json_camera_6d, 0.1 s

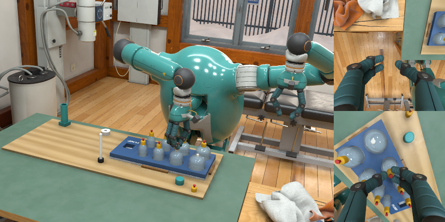R 38 113 1324, -8 94 34, -70 19 -69, 6, tips 0 -12 145, 12 11 146, -12 11 146. L 402 7 1282, -6 93 35, -92 -19 34, 24, tips 0 21 146, 12 -20 147, -12 -20 147. Base. Camera 690, 6 -93 -36
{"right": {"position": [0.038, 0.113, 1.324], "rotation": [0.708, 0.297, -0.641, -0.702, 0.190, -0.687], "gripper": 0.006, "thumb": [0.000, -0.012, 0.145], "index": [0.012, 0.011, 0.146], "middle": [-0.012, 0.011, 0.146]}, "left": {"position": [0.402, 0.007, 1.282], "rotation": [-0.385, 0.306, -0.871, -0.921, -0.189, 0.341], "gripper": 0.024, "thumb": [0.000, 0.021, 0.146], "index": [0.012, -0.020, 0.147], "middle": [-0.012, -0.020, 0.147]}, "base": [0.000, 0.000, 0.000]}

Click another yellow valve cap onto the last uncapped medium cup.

{"right": {"position": [0.037, 0.120, 1.327], "rotation": [0.707, 0.296, -0.642, -0.702, 0.189, -0.686], "gripper": 0.000, "thumb": [0.000, -0.003, 0.141], "index": [0.012, 0.003, 0.143], "middle": [-0.012, 0.004, 0.143]}, "left": {"position": [0.403, 0.007, 1.282], "rotation": [-0.385, 0.306, -0.871, -0.921, -0.189, 0.341], "gripper": 0.025, "thumb": [0.000, 0.021, 0.146], "index": [0.012, -0.020, 0.147], "middle": [-0.012, -0.020, 0.147]}, "base": [0.000, 0.000, 0.000]}
